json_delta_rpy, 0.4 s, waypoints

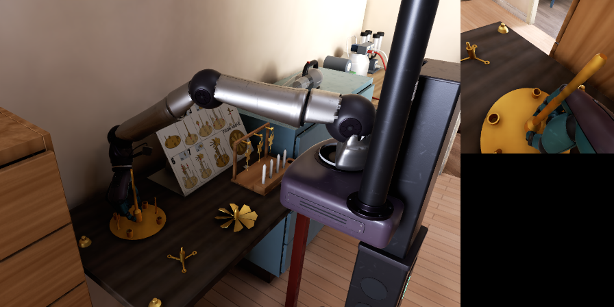R 568 267 32, -25 -24 -94, -29 94 -17, 9, tips 15 29 124, 16 63 125, 6 44 68, -10 40 61, -21 40 55. Base. Camera -196 796 740, 53 -69 -49, -79 -62 2

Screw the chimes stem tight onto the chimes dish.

{"arm": {"position": {"x": 0.5, "y": -3.0, "z": 0.1}, "rotation": {"roll": -0.3, "pitch": 0.0, "yaw": -41.7}, "grip": 0.00, "thumb": {"thumb_x": 2.3, "thumb_y": 19.3, "thumb_z": -6.0}, "index": {"index_x": 2.7, "index_y": -18.9, "index_z": -6.4}, "middle": {"middle_x": 0.0, "middle_y": 0.0, "middle_z": -3.5}, "ring": {"ring_x": 0.0, "ring_y": 0.5, "ring_z": -3.6}, "little": {"little_x": 0.0, "little_y": 0.6, "little_z": -2.3}}, "base": {"forward": -0.1, "left": -0.1, "turn_left": 0.0}}
